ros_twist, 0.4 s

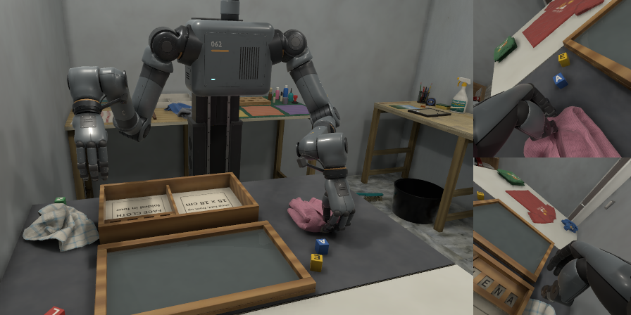R 436 -438 198, -1 1 -100, 100 0 -1, 30, tips 17 24 124, 26 70 125, 6 70 125, -15 70 121. L 561 140 26, -25 -1 -97, -97 1 24, 0, tips 13 -38 123, 24 -51 125, 6 -54 126, -13 -48 121. Base. Camera 1278 -391 541, -88 31 -36, 32 95 4

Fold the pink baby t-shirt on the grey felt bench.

right_twist: {linear: {x: 0.018, y: 0.056, z: 0.007}, angular: {x: 0.00, y: 0.00, z: 0.02}}
right_gripper: {position: 0.035}
right_thumb: {thumb_x: 0.000, thumb_y: -0.007, thumb_z: -0.001}
right_index: {index_x: 0.000, index_y: 0.004, index_z: 0.001}
right_middle: {middle_x: 0.000, middle_y: 0.006, middle_z: 0.000}
right_ring: {ring_x: -0.001, ring_y: 0.007, ring_z: 0.000}
left_twist: {linear: {x: 0.000, y: 0.000, z: 0.000}, angular: {x: 0.00, y: 0.00, z: 0.00}}
left_gripper: {position: 0.000}
left_thumb: {thumb_x: -0.008, thumb_y: 0.070, thumb_z: 0.025}
left_index: {index_x: 0.004, index_y: -0.057, index_z: 0.016}
left_middle: {middle_x: 0.000, middle_y: -0.039, middle_z: 0.007}
left_ring: {ring_x: -0.005, ring_y: -0.031, ring_z: 0.003}
cmd_vel: {linear: {x: 0.000, y: 0.000}, angular: {z: 0.000}}
